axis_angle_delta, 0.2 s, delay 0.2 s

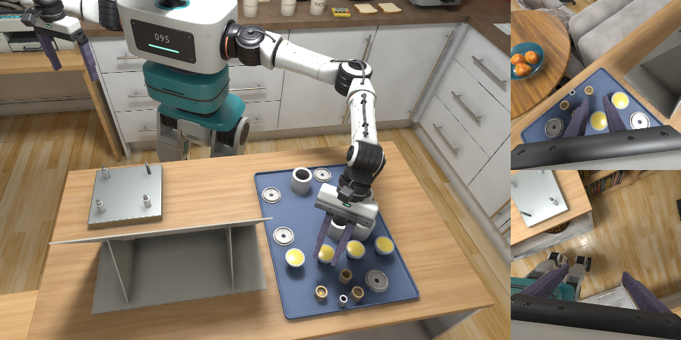R 259 -259 232, 0 0 -100, 0 -100 0, 128. L 503 615 102, 49 -4 -87, -6 -100 1, 34. Base. Camera 928 560 837, -63 -20 -75, -35 93 5

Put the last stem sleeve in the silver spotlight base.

right position: 0.0 0.0 0.0; rotation: -0.26 0.96 -0.07 0.1
left position: 4.7 6.3 -0.5; rotation: 0.05 -0.96 -0.27 5.0
base: 0.0 0.0 0.0
